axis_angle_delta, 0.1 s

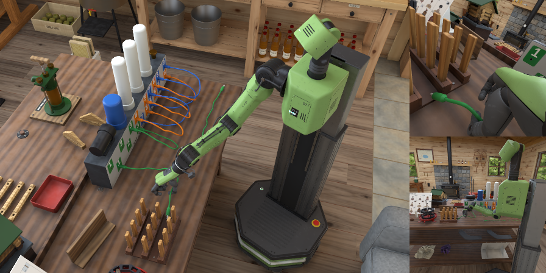R 567 -325 840, 21 12 -97, 74 -67 8, 13, tips 17 27 107, 17 66 108, 6 43 74, -10 40 66. Base. Camera 1197 396 2345, -50 -40 -76, -63 78 0

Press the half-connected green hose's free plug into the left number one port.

position: -0.1 0.2 -1.6; rotation: 0.29 0.96 0.00 1.6; gripper: 1.3; thumb: 0.0 0.0 0.0; index: 0.0 0.0 0.0; middle: 0.0 0.0 0.1; ring: 0.0 0.0 0.0
base: 0.0 0.0 0.0
